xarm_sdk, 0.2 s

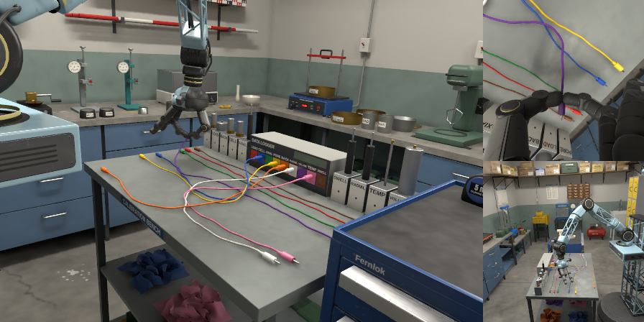R 723 238 938, -3 8 -100, -36 93 8, 0, tips 0 -14 158, 30 116 165, 0 8 160, -30 116 164. Base. Camera -106 -686 1242, 74 61 -29, 65 -76 6
arm.set_servo_cartesian([722.5, 237.8, 937.6, 175.3, -0.1, -158.6])
arm.set_gripper_position(0)
arm.move_thumb(0.0, -13.6, 158.1)
arm.move_index(30.3, 115.9, 164.6)
arm.move_middle(0.0, 8.4, 160.2)
arm.move_ring(-30.3, 116.2, 163.7)
base.move(0.0, 0.0, 0.0)

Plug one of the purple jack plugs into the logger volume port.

arm.set_servo_cartesian([719.2, 180.8, 939.0, 175.3, -0.2, -169.3])
arm.set_gripper_position(3)
arm.move_thumb(0.0, -12.1, 157.2)
arm.move_index(30.3, 120.0, 160.9)
arm.move_middle(0.0, 6.9, 159.2)
arm.move_ring(-30.3, 117.2, 162.7)
base.move(0.3, 0.0, 0.0)
